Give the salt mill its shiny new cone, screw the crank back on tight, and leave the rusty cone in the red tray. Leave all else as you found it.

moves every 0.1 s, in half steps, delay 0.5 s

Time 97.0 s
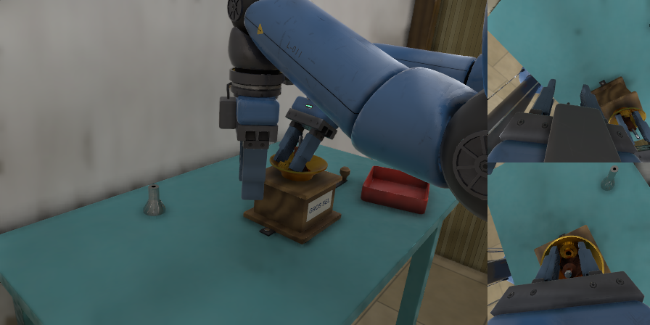C521 R524568423455585471446500584037e611514389 L506558373500600500494500600050e547519307

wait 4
R499488498 L501496502503502498500
R498472497 L506494505509504496500
R495454496 L510490510515508494500
R495438496 L513486513522512490500
R497432492 L516482516527514486500
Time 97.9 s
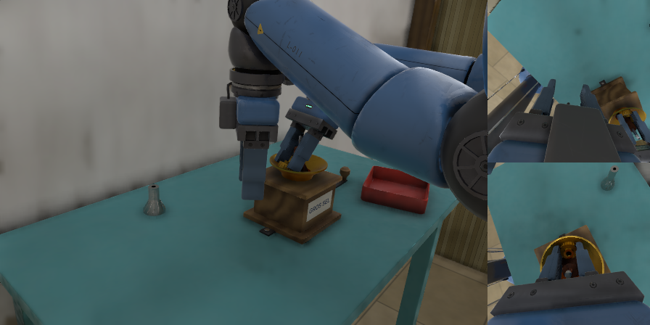C521 R524568423455585471446500584030e611514389 L506558373500600500494500600050e547519307

R502436489498500501500 L517480518529516485500
R510448486493500507500 L517478518530516487500
R516462484489500515500 L519478516530516487500
R519472485484498523500 L520478518529516485500
R520474484482498530500 L520478518530516484500
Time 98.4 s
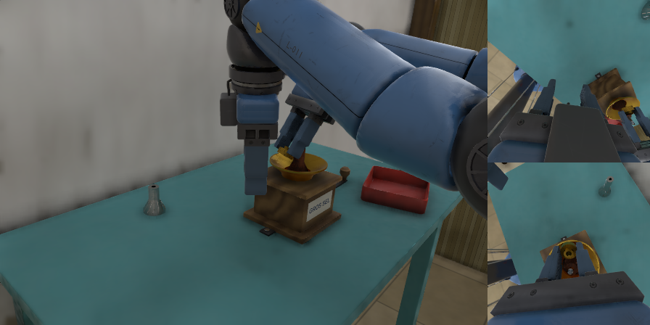C521 R523557423455585472446500584030e611514389 L508555375507599514500486599050e549519304

R521472481480500531500 L520478518531516486500
R524470479479500529500 L519476516530516487500
R526468477480498531500 L517476515529516485500
R527468476480498531500 L517476515529516485500
R529468478480498531500 L519476516530516487500
